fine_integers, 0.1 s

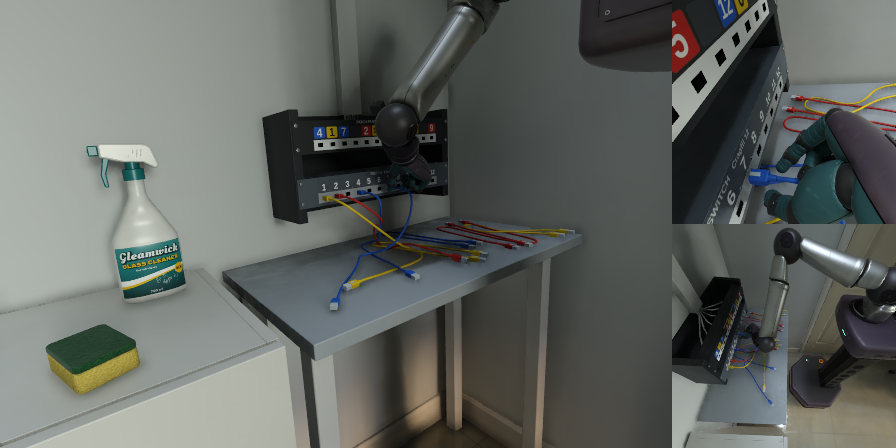R 598 -14 933, 70 -9 -70, -12 -99 0, 9, tips 15 30 124, 15 64 126, 7 43 74, -10 40 66, -22 39 59. Base. Camera -43 588 1031, 82 -53 -20, -56 -83 -8
59816,-1415,93281,28531,-1780,11878,854,1478,2995,12430,1515,6397,12569,663,4301,7358,-1003,4030,6576,-2161,3947,5881,0,0,0

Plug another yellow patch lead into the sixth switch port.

59424,-1433,93807,28534,-1780,11872,826,1499,2947,12422,1513,6399,12536,657,4329,7316,-1008,4031,6577,-2160,3867,5952,-12,-1,0
